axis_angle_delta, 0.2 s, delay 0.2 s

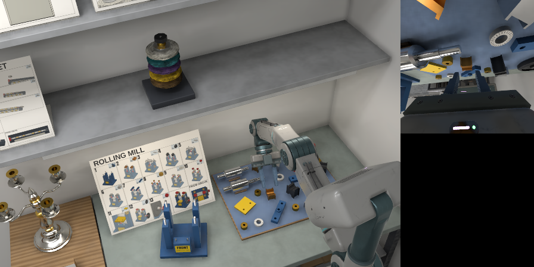R 585 1 62, -71 12 -69, -17 -99 0, 38. Base. Camera -442 552 1417, 71 -20 -68, -33 -94 -6

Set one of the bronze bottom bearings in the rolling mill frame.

position: 0.0 0.0 -2.4; rotation: -0.27 -0.96 0.02 0.5
base: 0.0 0.0 0.0
